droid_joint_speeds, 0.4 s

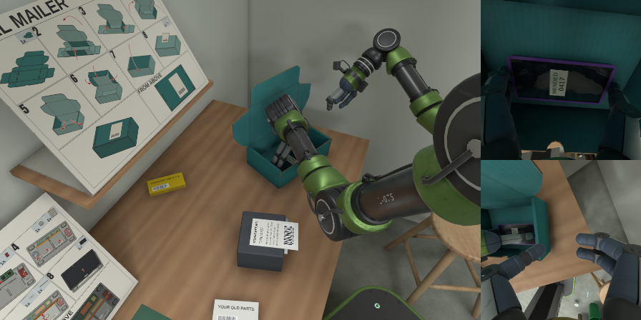R joints 12 18 97 57 -107 87, 596 -204 131, 25 23 -94, 13 -97 -20, 42, tips 0 -30 129, 12 29 131, -12 29 131. L joints -19 22 75 36 -80 113, 577 -21 14, 0 1 -100, 8 -100 -1, 126, tips 0 82 142, 12 -81 144, -12 -81 144. Torso joints 578. Camera 62 541 740, 59 -41 -70, -58 -82 -1

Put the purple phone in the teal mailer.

[0.00, 0.00, 0.00, 0.00, 0.00, 0.00, 0.67, 0.000, 0.000, 0.000, 0.000, 0.000, 0.000, 0.000, 0.000, 0.000, 0.00, 0.00, 0.00, 0.00, 0.00, 0.00, 0.00, 0.000, 0.021, -0.013, 0.000, -0.018, -0.014, 0.000, -0.019, -0.014, 0.000]
